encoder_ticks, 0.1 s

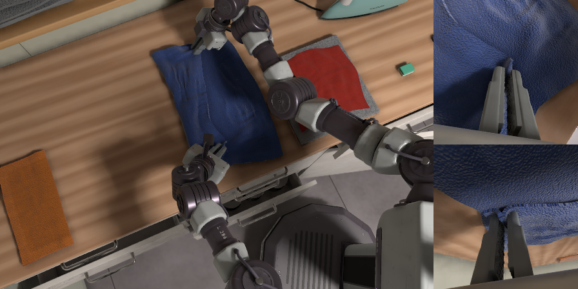R joints 56 27 55 48 -22 -97 -58, 623 -575 9, 45 22 -87, -44 90 0, 7. L joints 88 -19 -118 45 -26 46 -115, 500 -286 11, -30 -63 -71, -90 43 0, 6. Torso joints 720. Camera 479 5 1097, 3 -26 -96, -99 -13 0
2690,2357,2672,2593,1793,944,1387,7,3054,1836,700,2555,1751,2574,744,6,720

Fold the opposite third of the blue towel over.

2691,2359,2668,2584,1795,950,1387,4,3050,1832,697,2548,1753,2576,744,3,719
